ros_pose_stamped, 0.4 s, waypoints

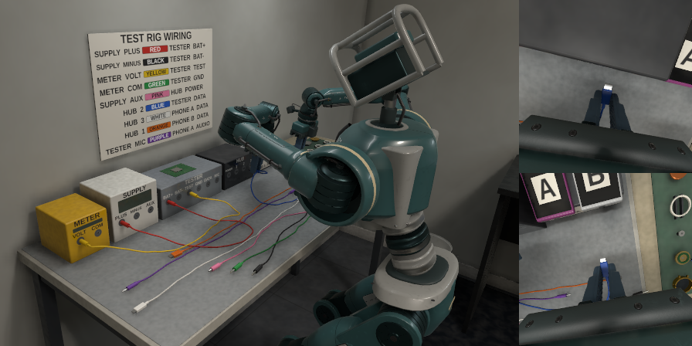R 430 -283 91, 18 1 -98, 0 -100 -1, 11. L 489 -101 63, 18 -1 -98, 0 -100 1, 15. Base. Camera -304 1012 611, 53 -76 -38, -81 -59 4
right_pose: {position: {x: 0.4304, y: -0.2827, z: 0.0913}, orientation: {x: -0.996, y: -0.001, z: -0.090, w: 0.003}}
right_gripper: {position: 0.0114}
left_pose: {position: {x: 0.4890, y: -0.1008, z: 0.0633}, orientation: {x: 0.996, y: -0.001, z: 0.092, w: 0.003}}
left_gripper: {position: 0.0149}
base: {forward: 0.0000, left: 0.0000, turn_left: 0.000}

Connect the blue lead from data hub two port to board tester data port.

right_pose: {position: {x: 0.4304, y: -0.2821, z: 0.0913}, orientation: {x: -0.996, y: -0.001, z: -0.090, w: 0.003}}
right_gripper: {position: 0.0000}
left_pose: {position: {x: 0.4913, y: -0.1001, z: 0.0613}, orientation: {x: 0.996, y: -0.001, z: 0.092, w: 0.003}}
left_gripper: {position: 0.0003}
base: {forward: -0.0002, left: -0.0002, turn_left: 0.000}
